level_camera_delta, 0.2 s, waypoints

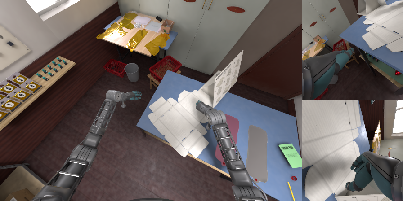R 401 713 285, 63 70 33, -67 28 69, 44, tips 15 18 124, 21 76 125, 4 77 125, -13 77 121. L -158 761 356, -2 100 -9, -67 -8 -74, 30, tips 55 -104 74, 27 -144 97, 5 -154 102, -18 -145 97. Base. Head 0 64. Camera 1587, 0 90 44, 100 0 0

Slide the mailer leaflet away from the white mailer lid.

R520497507507497487500t500500500i501500500m500500500r500500500 L500500500500500500501t500500500i500499499m499500500r500500500 B500500500
